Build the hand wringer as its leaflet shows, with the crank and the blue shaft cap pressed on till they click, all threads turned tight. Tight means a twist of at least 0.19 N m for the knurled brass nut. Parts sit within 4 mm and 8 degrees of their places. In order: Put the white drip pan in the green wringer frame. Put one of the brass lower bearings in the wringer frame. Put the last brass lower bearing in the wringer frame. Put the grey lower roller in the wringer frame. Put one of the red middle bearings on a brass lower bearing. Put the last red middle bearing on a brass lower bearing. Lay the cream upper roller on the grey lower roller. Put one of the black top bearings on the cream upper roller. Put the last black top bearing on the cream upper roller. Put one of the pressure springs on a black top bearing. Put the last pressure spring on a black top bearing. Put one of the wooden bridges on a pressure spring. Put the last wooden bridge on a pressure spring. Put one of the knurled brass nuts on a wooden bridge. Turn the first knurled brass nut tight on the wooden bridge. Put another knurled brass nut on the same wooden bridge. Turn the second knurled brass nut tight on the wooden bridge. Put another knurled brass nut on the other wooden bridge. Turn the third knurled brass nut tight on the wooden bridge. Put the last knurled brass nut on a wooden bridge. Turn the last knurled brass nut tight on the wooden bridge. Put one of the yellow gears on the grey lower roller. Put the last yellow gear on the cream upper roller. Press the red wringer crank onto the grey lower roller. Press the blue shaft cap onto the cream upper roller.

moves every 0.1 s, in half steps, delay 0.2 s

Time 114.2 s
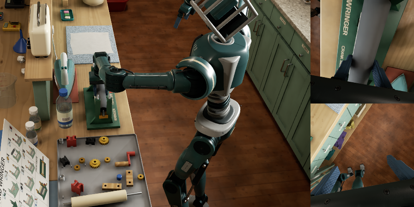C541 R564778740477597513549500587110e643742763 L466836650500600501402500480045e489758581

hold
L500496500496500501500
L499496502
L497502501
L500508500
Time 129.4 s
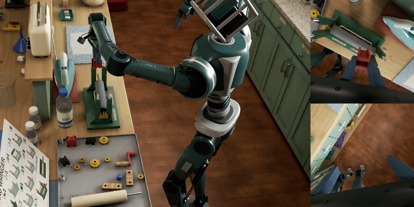C541 R564777740477597513549500587110e643742763 L461792660500600499456501590026e490742592

L500516549502522501500
L499508521
L498502506
hold
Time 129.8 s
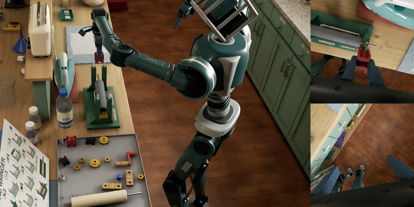C541 R564778741477597513549500587110e643742763 L461797678500600499480501598026e492745610

hold
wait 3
L499500497
hold
hold
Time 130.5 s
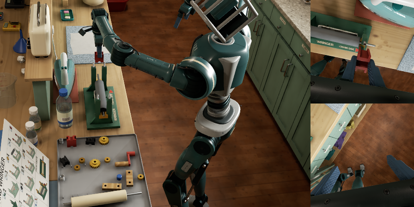C541 R564777740477597513549500587110e643742763 L461797679500600499480501598026e493745611

hold
L499502502
L499508502502502501500
L501520503
L499528502
L499532502
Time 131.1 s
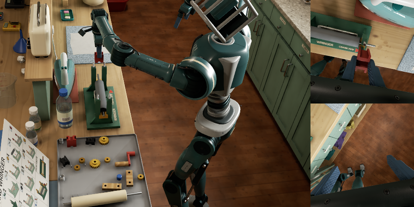C541 R564777740477597513549500587110e643742763 L461798679500600500481500598026e492746610

L499534502
L500536500
L500536500
L500542500
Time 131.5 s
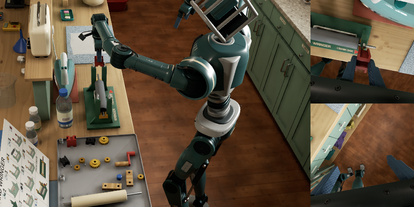C541 R564777740477597513549500587110e643742763 L461804679500600500481500598026e492749610

L501550503
L499552502
L499550502
L499536502
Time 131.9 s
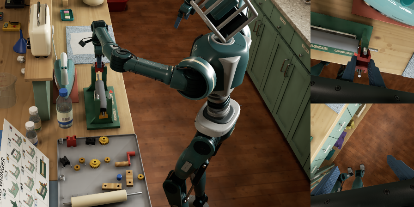C541 R564777740477597513549500587110e643742763 L461814679500600500481500598026e492754610

L501524503
hold
hold
L499500502
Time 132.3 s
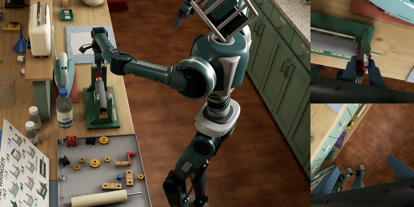C541 R564777740477597513549500587110e643742763 L461822679500600500481500598026e492758611

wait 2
L499502504
L499506504
L499510504
L499512504
L499510504504500499500
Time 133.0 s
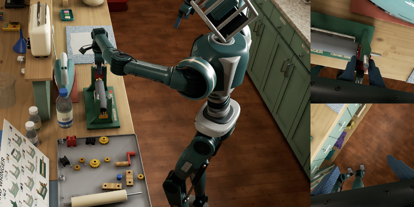C541 R564777740477597513549500587110e643742763 L461823679500600499481501598026e492758611

L501510504
L501510504
L500512506
L498512506
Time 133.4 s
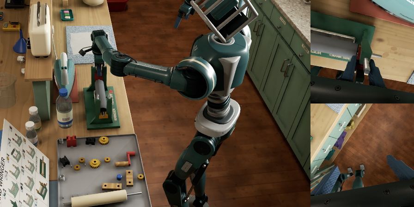C541 R564777740477597513549500587110e643742763 L461826679500600500481500598026e492760611

L498510506
L498510506
L500508506
L500504506
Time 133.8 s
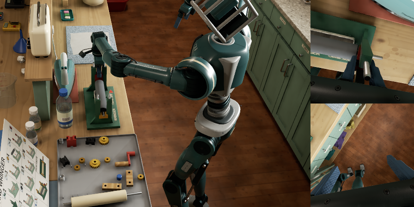C541 R564777740477597513549500587110e643742763 L461828679500600500481500598026e492761611

L499500502500500500500
L501500504502500501500
hold
hold
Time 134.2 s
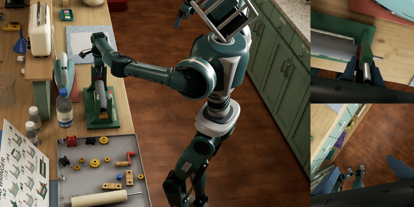C541 R564777740477597513549500587110e643742763 L461829679500600500481500598026e492761612

hold
hold
L500500500500500500500
hold
hold
hold
L499500502500500500510
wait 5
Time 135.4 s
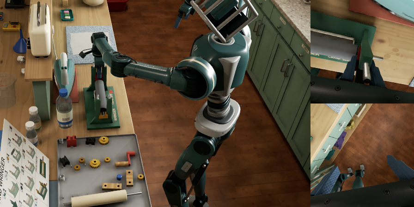C541 R564777740477597513549500587110e643742763 L461829679500600499481501598026e492761612

L500498500
L499488502503500499500
L501472503
L499446502502500501500
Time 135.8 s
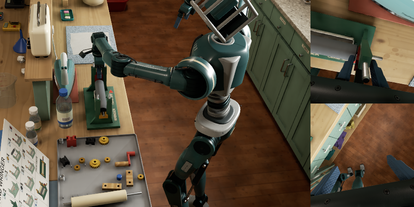C541 R564777740477597513549500587110e643742763 L461828679500600500481500598036e492761612

L500426500
L499416496
L499416489500500500507
L493420470
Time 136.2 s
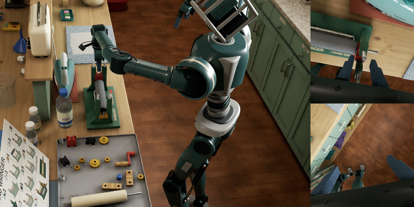C541 R564777740477597513549500587110e643742763 L461816679500600501481499598036e492756610

L487430445
L482448418
L478464397
L476480384
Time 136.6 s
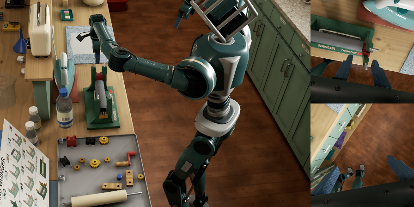C541 R564777740477597513549500587110e643742763 L459799671500600502481498598043e491748603

L477492382
L475498381
L475502381
L476502380e522502412
